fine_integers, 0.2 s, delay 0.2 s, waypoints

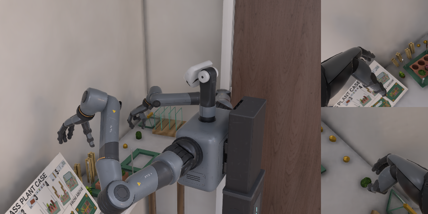R 599 -350 75, 0 1 -100, 96 26 0, 42, tips 16 18 124, 26 76 124, 6 76 125, -13 40 66. L 449 300 332, 0 0 -100, -100 0 0, 96, tips 17 13 122, 29 -106 123, 6 -107 125, -18 -107 121. Camera -452 1290 1015, 44 -81 -39, -88 -47 -3
59936,-34998,7475,-19040,-24917,-79,4198,1645,1768,12368,2621,7619,12435,560,7612,12473,-1308,3989,6626,44947,29952,33169,-22220,22208,-67,9600,1694,1268,12195,2906,-10600,12348,560,-10692,12459,-1799,-10700,12100

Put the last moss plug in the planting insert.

59692,-34988,6615,-19068,-24919,-36,4180,1653,1753,12369,2575,7627,12431,560,7579,12464,-1325,3987,6636,44987,29948,33151,-22219,22219,-9,9600,1695,1267,12196,2906,-10599,12348,560,-10692,12459,-1799,-10699,12100
